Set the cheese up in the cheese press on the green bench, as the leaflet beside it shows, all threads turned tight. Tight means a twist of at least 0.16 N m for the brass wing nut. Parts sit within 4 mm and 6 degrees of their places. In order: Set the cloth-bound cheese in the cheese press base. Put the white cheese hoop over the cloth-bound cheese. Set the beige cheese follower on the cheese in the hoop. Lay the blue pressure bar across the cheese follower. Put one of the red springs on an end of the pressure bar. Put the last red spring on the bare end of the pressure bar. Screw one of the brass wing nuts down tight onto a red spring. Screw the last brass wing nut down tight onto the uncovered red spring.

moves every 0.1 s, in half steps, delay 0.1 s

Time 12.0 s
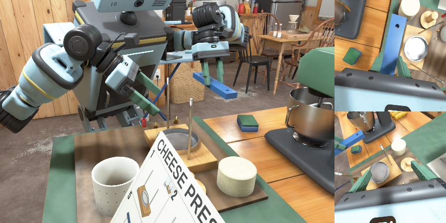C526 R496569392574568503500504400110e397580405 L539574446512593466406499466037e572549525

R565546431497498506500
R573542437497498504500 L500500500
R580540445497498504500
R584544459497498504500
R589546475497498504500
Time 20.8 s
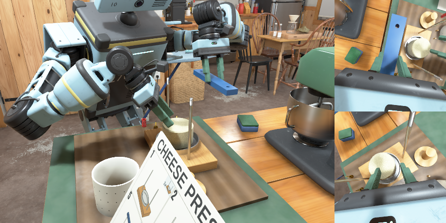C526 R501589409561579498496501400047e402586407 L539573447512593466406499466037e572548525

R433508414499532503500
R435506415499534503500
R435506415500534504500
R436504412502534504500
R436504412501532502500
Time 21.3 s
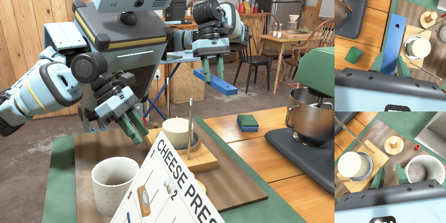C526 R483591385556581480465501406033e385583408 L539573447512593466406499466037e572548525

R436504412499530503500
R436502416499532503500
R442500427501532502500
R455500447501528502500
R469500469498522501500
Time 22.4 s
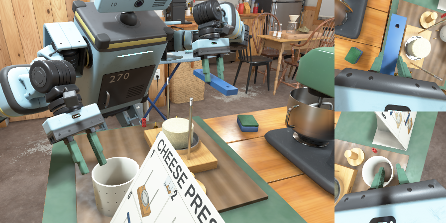C526 R461592358541582460431500428033e375579410 L539573447512593466406499466037e572548525

R498526496500502500500
R502540495
R505546493
R506538494
R504522495
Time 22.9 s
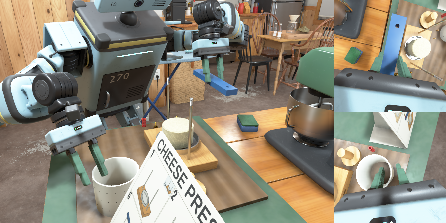C526 R462600356541582460430500428033e375582411 L539573447512593466406499466037e572548525

hold
hold
R501500502500500500468
hold
R500500500
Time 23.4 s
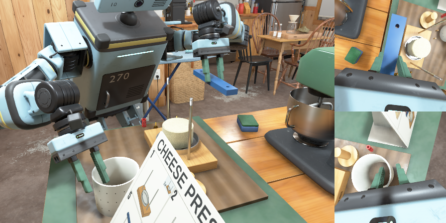C526 R462603356541582460430500428029e375583411 L539573447512593466406499466037e572548525

hold
hold
hold
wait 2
R500488500
R501476502
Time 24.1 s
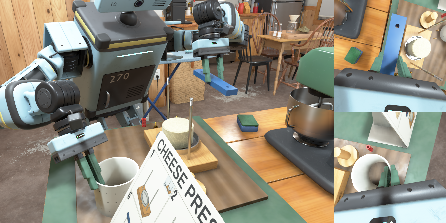C526 R462603356541582460430500428006e375583411 L539573447512593466406499466037e572548525

R508464514
R517454527
R527444545
R536440562
R542440568
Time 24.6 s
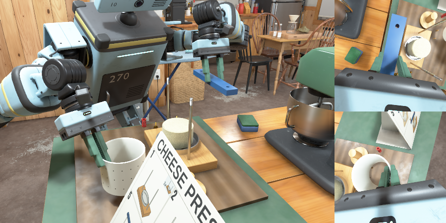C526 R467591364541582460430500428006e378580409 L539573447512593466406499466037e572548525

R544440572
R546444573
R547448574
R550454575500498500500e559468486
R552460579e550448487
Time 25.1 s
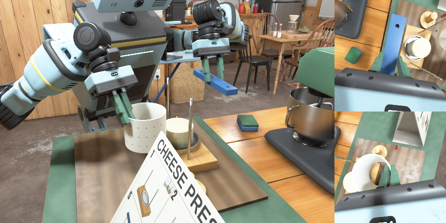C526 R480575384541582460430500428006e393576405 L539573447512593466406499466037e572548525

R556472581e546438489
R561486578e551438493
R561502569e551456497
R557516558e556484502
R542520539
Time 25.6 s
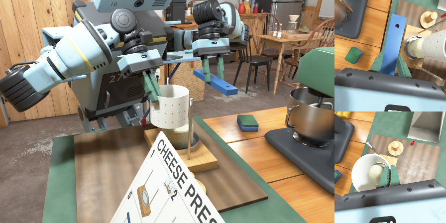C526 R496571405541582460431499428006e407562403 L539573447512593466406499466037e572548525

R525516521
R510508510
R502502504
hold
hold
R501508497
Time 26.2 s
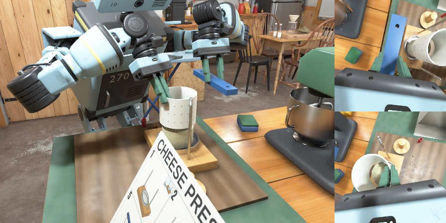C526 R500574409541582460431500428006e414563403 L539573447512593466406499466037e572548525

R501514497
R500516500502500499500
R500516500
R500520500
R498524501
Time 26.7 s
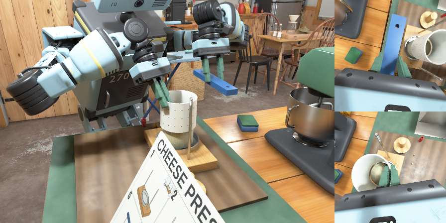C526 R501578409541582461431500428006e413565403 L539573447512593466406499466037e572548525

R498536501
R501548502
R500550500
R500546500
R500534500
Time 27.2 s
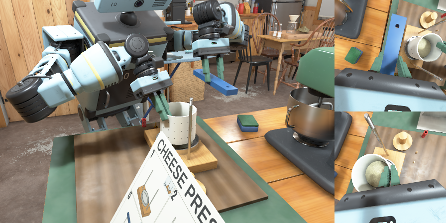C526 R501589409541582461431500428006e411571404 L539573447512593466406499466037e572548525

R500520500
hold
hold
R500500500
hold
R500500500500500500517
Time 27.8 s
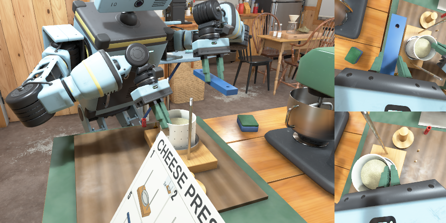C526 R501594409541582461431500428006e410574404 L539573447512593466406499466037e572548525

hold
hold
hold
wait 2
R500488500
R500474500500500500534
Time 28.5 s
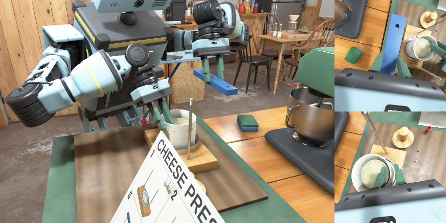C526 R501594409541582461431500428023e410574404 L539573447512593466406499466037e572548525

R500464496
R500464487499498498500
R496474463497496499500
R494492439499496498500
R498508417499496498500e465498499
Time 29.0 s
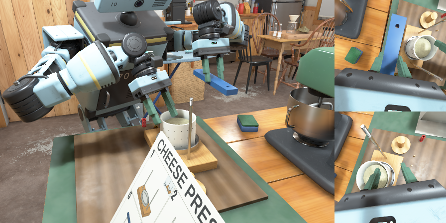C526 R500586403543581461432500426057e409570403 L539573447512593466406499466037e572548525

R505522404499494498500
R519532410496492497500
R533540423495494496500
R545546437497494495500
R547550449498494496500
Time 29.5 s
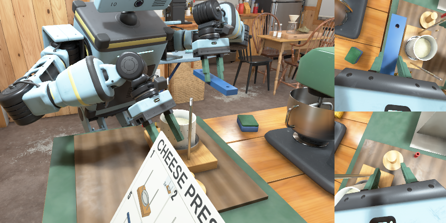C526 R505593380547580462436500423057e405572403 L539573447512593466406499466037e572548525

R538540466
R524528482
R511514494
hold
hold
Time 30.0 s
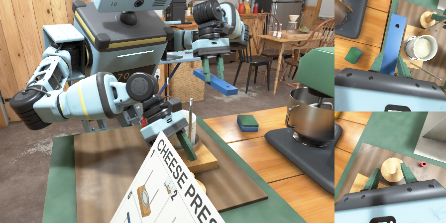C526 R512601373548579462438500422057e411576405 L539573447512593466406499466037e572548525

R503510496499498498500
R505526493
R506540490
R510546493
R508538493
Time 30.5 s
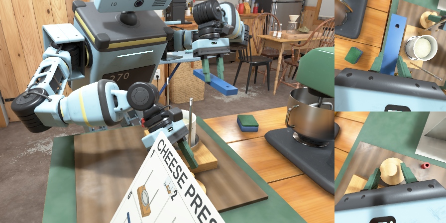C526 R513608371549579462439500421057e411579405 L539573447512593466406499466037e572548525

R504524495
hold
R500502500
R501500502498500501460
R500500500498500501460
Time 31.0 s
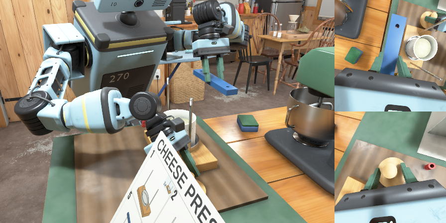C526 R514612370549578462439500421057e412581406 L539573447512593466406499466037e572548525

R500498500500500500460
R500498500500500500462
hold
R500500500
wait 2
R500486500
R498470501500498500500
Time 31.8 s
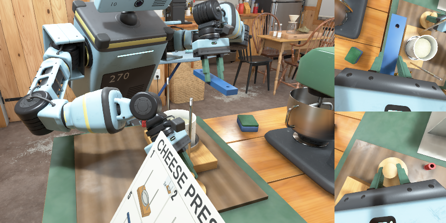C526 R514612370549578462439499421035e412581406 L539573447512593466406499466037e572548525

R493446508500492500500
R484428516500486500500e481464490
R469418526500482500500e465460490
R455420538502480499500e452466492
R449428548502480499500
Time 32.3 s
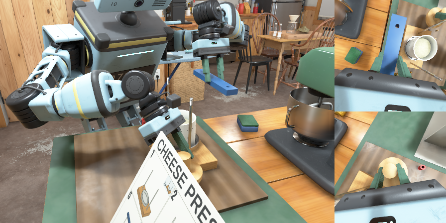C526 R510597374552578466446499416035e408574404 L539573447512593466406499466037e572548525

R447432554501482502500
R455434563501480502500
R467434573500478500500
R487442580500476500500
R507452585501474502500
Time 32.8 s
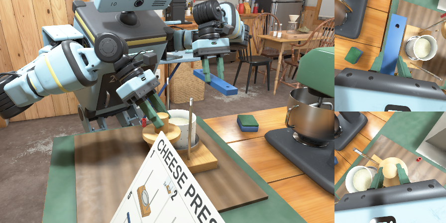C526 R498578390558578477463499407035e396567403 L539573447512593466406499466037e572548525

R526472586501474502500
R539494584500476500500
R546516575502478499500
R545530562502482499500e539512501
R535528543500486500500e530510502
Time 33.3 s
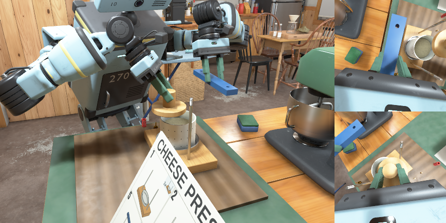C526 R505572412561579491485500401035e405565403 L539573447512593466406499466037e572548525

R521518525500492500500e519508501
R510510510e507504501
hold
hold
hold
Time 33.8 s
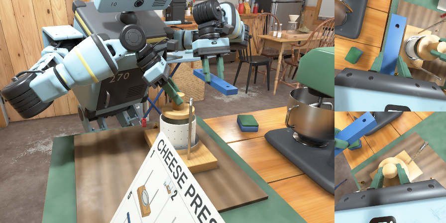C526 R510577419562579495492500400035e409567403 L539573447512593466406499466037e572548525

R500506500499500498500
R500512500
R500516500
R500516500
R500514500
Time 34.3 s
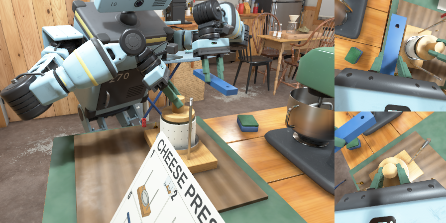C526 R511580419562578495492499400035e409568403 L539573447512593466406499466037e572548525

R500512500
R498520501
R498528501
R500524500
R500514500
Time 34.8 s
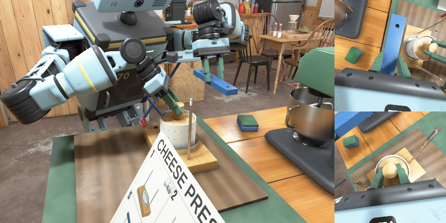C526 R510586419562578495492499400035e407571403 L539573447512593466406499466037e572548525

hold
R500502500
hold
hold
R500502500500500500517
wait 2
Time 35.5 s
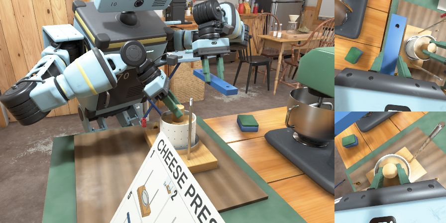C526 R510587419562578495492500400039e407572404 L539573447512593466406499466037e572548525

hold
hold
hold
R500486500
R500472500 L499498498
R499460498 L493496490
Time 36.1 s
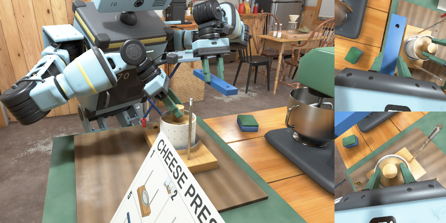C526 R510585419562578495492500400052e407572404 L539573447512593466406499466037e572548525

R496452493 L482492480
R484450475 L468484463
R471452452 L454476445
R458460432 L443470433
R452470421 L439470431
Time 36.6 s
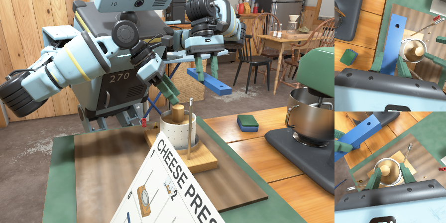C526 R506573411562578495492500400052e406566403 L531569437511594467406499466037e566545516

R451480415500502500500 L441470434
R453488414 L448472442
R454496411 L462478459
R456502410 L476488477
R460506417500502500500 L490494490
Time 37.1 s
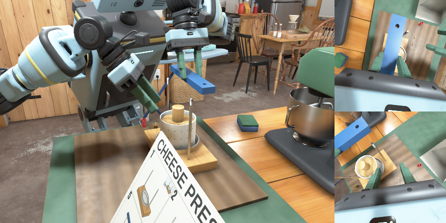C526 R493569387562578494491500400052e394565403 L518562422511594467406499466037e549539501

R465508428e477494503
R473506446e483492502
R483500468e494498501 L500500500
R491500484
hold
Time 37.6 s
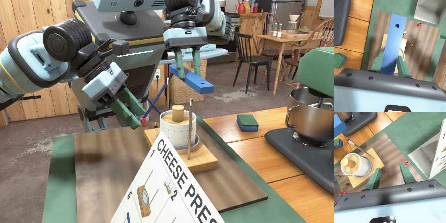C526 R485570372562578494491500400052e389564404 L517561421511593466406499466037e547538500

hold
hold
L488502495
L476504490
L468510488
L467512486e476496486
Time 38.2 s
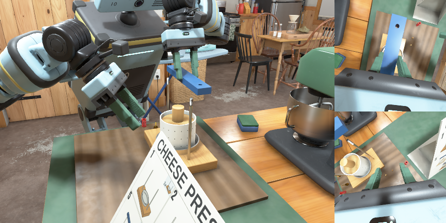C526 R485570372562578494490500400052e389564404 L514562420511593466406499466037e545538499

L479514491
L494516497
L500518500
L501522502
L500532500
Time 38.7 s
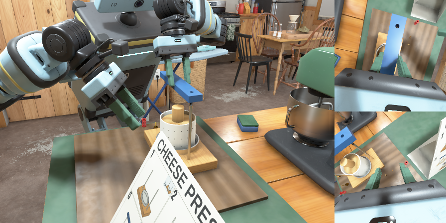C526 R485570372562578494490500400052e390564404 L510566418511593466406499466037e543540497

L500546500
L500552500
L500548500
L500536500
L500522500
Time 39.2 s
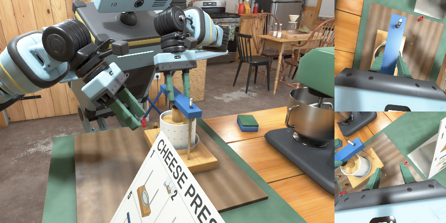C526 R485570372562578494490500400052e390564404 L510578418511593466406499466037e545547497

L500508500
hold
hold
L500502500500500500517
hold
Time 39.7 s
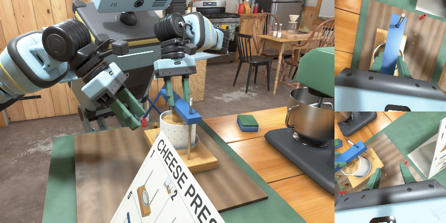C526 R485570372562578494490500400052e390564404 L510581418512593466406499466037e546548497

hold
hold
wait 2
L500486500
L501472502500502500482
L505462509499506498500
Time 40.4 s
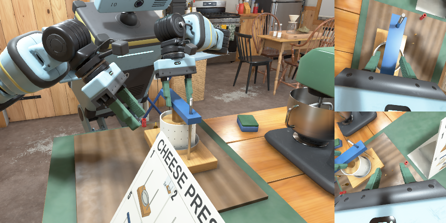C526 R485570372562578494490500400052e390564404 L510580418512593466406499466054e546548497

L511460519497508499500
L525464546497510499500e545482537
L536472569497514499500
L535480586497516499500
L523490592497516499500
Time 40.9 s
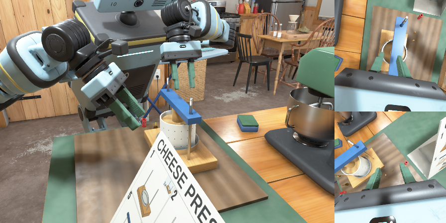C526 R485570372562578494490500400052e389564404 L515570427509592463403500474036e554543505

L497494595497516499500
L471500593497516499500
L453510580497516499500
L442522566497516499500
R500500500 L433542552497518499500
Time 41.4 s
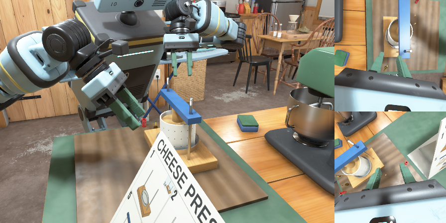C526 R485570372562578494490500400052e389564404 L512569452504590458401500489036e567546517

L430562543496518502500e493524488
L431576533496516502500e493534483
L435582526496516502500
L438586520498514501500
L441586516497510499500
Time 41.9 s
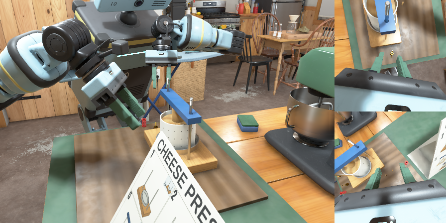C526 R485570372562578494490500400052e389564404 L493586463497589454400500505036e565554513

L446582514497510499500
L453574510498510501500
L467556507498506501500
L480534504
L489516501
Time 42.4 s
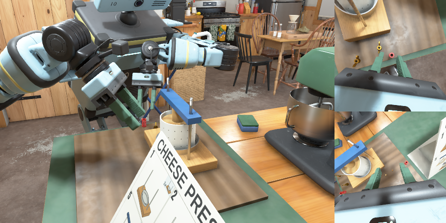C526 R485570372562578494490500400052e389564404 L479607466494588452401500513036e558566506

L497504499500502500500
hold
hold
L501512497
L501524493500498500500
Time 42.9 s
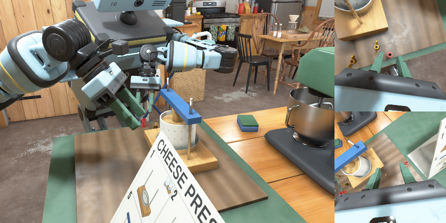C526 R485570372562578494490500400052e389564404 L478609466493588452401500514036e557567505

L500538488
L499544489
L498536492
L500522496
hold
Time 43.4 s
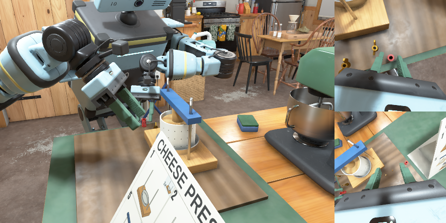C526 R485570372562578494490500400052e389564404 L478618463494588452401500514036e556573506

L499502498
L500500500500500500464
L500500500
hold
hold
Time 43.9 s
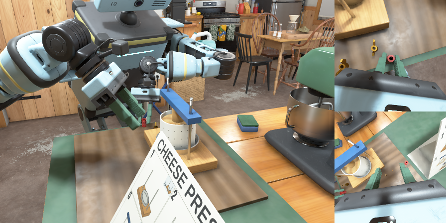C526 R485570372562578494490500400052e389564404 L478619463494588452401500514016e556574506

hold
hold
L500488500
L500474500
L505452497
L511432492
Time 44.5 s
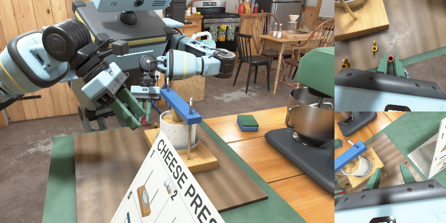C526 R485570372562578494490500400052e389564404 L478616463494588452401500514015e556572506

L520416487
L527412483
L532412480
L536412478500498500500
L538412477
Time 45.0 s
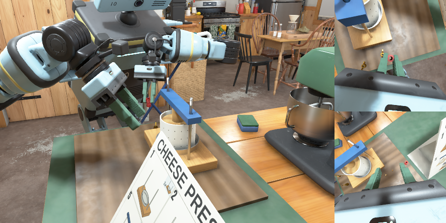C526 R485570372562578494490500400052e389564404 L484594459493588452401500514015e560558508

L540414478
L542416477
L543418474
L541426471
L535438467
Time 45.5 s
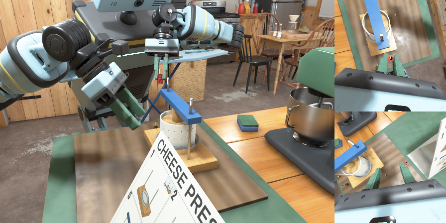C526 R485570372562578494490500400052e389564404 L496571453493588452401500513015e563546513

L525462470
L515484478
L507496487
hold
L500500500
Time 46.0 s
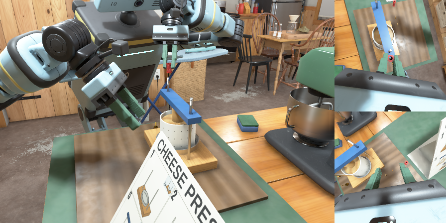C526 R485570372562578494490500400052e389564404 L502561446493588452401500513015e563543513

hold
L501500497
L498502488
L495504478501500502500
L496506475
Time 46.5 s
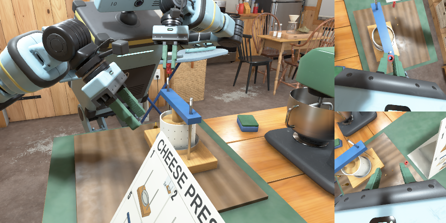C526 R485570372562578494490500400052e389564404 L502562445493588452401500513015e562543513

L497510477
L499514485
L500516496
L500520500
L500528500
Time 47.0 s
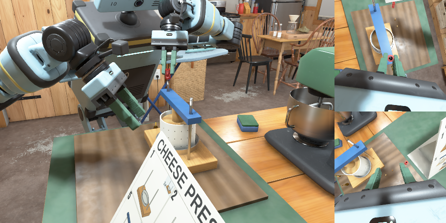C526 R485570372562578494490500400052e389564404 L501565441493588452401499513015e561544510

L500540500
L500544500501500502500
L500534500
L501520502
L501510502
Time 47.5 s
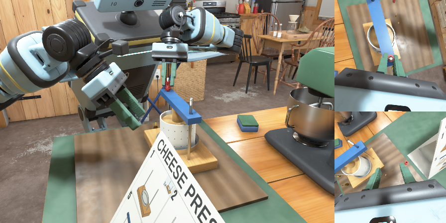C526 R485570372562578494490500400052e389564404 L501575441492588453401498513015e562550511

L500504500
hold
hold
L500500500500500500519
hold
